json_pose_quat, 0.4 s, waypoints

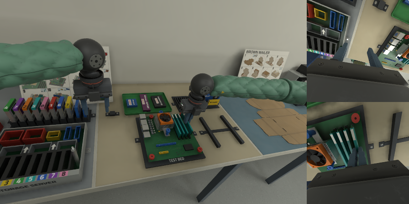R 632 -98 878, 0 -1 -100, 0 -100 1, 5. L 633 303 983, 0 0 -100, 11 -99 0, 60. Base. Camera 208 247 1380, 72 -27 -64, -23 -96 14
{"right": {"position": [0.632, -0.098, 0.878], "rotation": [0.003, 1.000, 0.000, 0.001], "gripper": 0.005}, "left": {"position": [0.633, 0.303, 0.983], "rotation": [0.001, 0.999, 0.053, -0.001], "gripper": 0.060}, "base": [0.000, 0.000, 0.000]}

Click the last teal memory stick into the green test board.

{"right": {"position": [0.631, -0.097, 0.875], "gripper": 0.000}, "left": {"position": [0.633, 0.302, 0.983]}}
